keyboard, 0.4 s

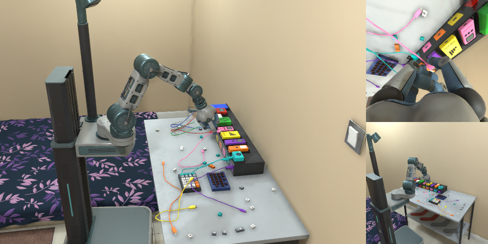R 179 944 1727, 43 90 7, 89 -44 15, 0, tips 0 21 128, 14 0 161, 0 -19 95, -15 0 161. Base. Camera 1115, 1 46 89, 100 -2 0

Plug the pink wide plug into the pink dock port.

> d2 f28 w1 k1 q2 j2
